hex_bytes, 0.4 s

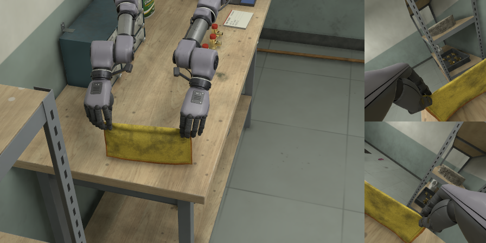R -244 1001 1206, 9 98 -20, -15 -19 -97, 0, tips 14 39 125, 21 51 126, 5 51 125, -11 47 122, -28 48 109. L -10 1002 1167, -15 98 -16, 18 18 97, 0, tips 15 -38 124, 21 -52 126, 5 -50 125, -11 -47 122, -28 -49 109. Base. Camera 1136, -1 63 77, 100 2 0

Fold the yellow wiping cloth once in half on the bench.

7E951596D800800800FED8008008008008008008008008008008008008008008007E4AE596B800800800FFF800800800800800800800800800800800800800800800800800800
